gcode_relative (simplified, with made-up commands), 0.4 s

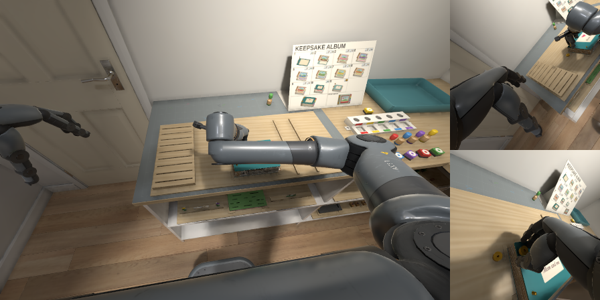R 531 -100 72, 1 -1 -100, 74 -67 1, 31, tips 17 23 123, 26 73 124, 6 69 124, -13 41 64. L 372 294 307, 0 1 -100, -94 34 0, 96, tips 17 13 122, 29 -106 123, 6 -107 125, -18 -107 121. Base. Head -8 52. Camera 125 -10 574, 61 -9 -79, -14 -99 0

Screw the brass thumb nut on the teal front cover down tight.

T1 G91 G1 X0.3 Y-0.3 Z-0.8 A-0.2 B0.6 C33.7 S23.8
T1 M100 (thumb) 0.8 6.7 -1.1
T1 M100 (index) -0.3 -2.7 -0.1
T1 M100 (middle) 0.0 -1.8 -0.5
T1 M100 (ring) 0.2 -0.1 -1.8
M100 (base) 0.0 0.0 0.1
